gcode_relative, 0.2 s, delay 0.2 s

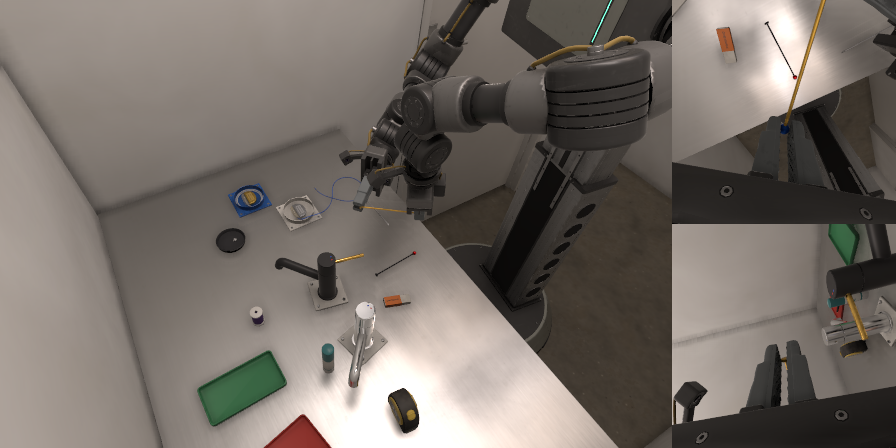R 589 66 223, 68 73 -7, -5 -5 -100, 8. L 485 140 232, -17 -9 -98, -48 -86 16, 9. Base. Camera 859 646 928, -22 -59 -77, -93 36 0

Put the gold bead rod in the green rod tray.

T1 G91 G1 X0.0 Y0.0 Z0.0 A0.0 B0.0 C0.0 S0.0
T2 G91 G1 X-0.1 Y0.1 Z0.2 A3.2 B-2.4 C0.0 S0.0
